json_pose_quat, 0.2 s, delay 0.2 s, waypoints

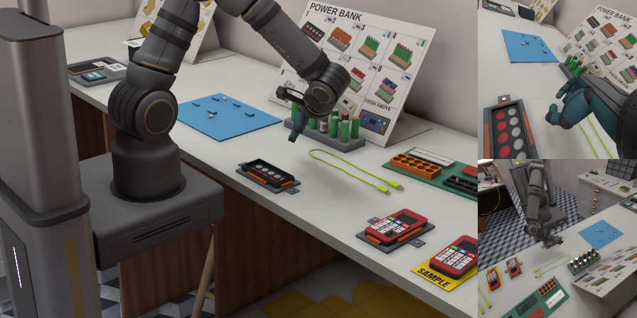R 395 -53 72, -24 29 -93, 79 62 0, 7, tips 15 25 90, 15 54 92, 5 37 62. Base. Camera -500 -971 640, 57 70 -44, 78 -63 0
{"arm": {"position": [0.395, -0.053, 0.072], "rotation": [0.174, -0.429, -0.883, -0.082], "gripper": 0.007, "thumb": [0.015, 0.025, 0.090], "index": [0.015, 0.054, 0.092], "middle": [0.005, 0.037, 0.062]}, "base": [0.000, 0.000, 0.000]}

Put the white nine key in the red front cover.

{"arm": {"position": [0.409, 0.070, 0.072], "rotation": [0.205, -0.298, -0.930, -0.063], "index": [0.015, 0.053, 0.091]}}
